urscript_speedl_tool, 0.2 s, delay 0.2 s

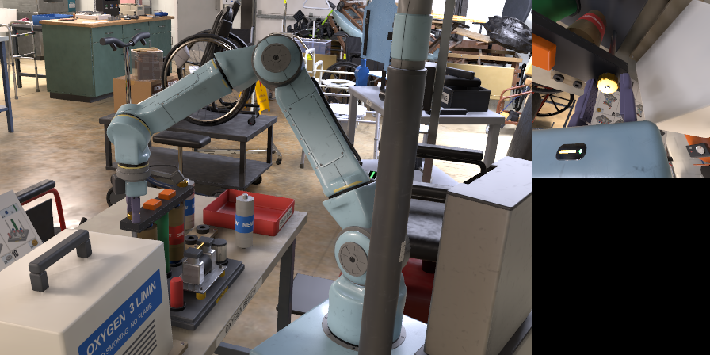R -262 495 1161, 0 100 -1, 44 -1 -90, 34. Base. Camera 735, 1 32 95, 100 -4 0

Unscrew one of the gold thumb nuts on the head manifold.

speedl(in_tool([-0.036, -0.007, 0.000, 0.01, 0.01, 2.14]), a=5)
rq_move(135)
set_base([0.000, 0.000, 0.00])
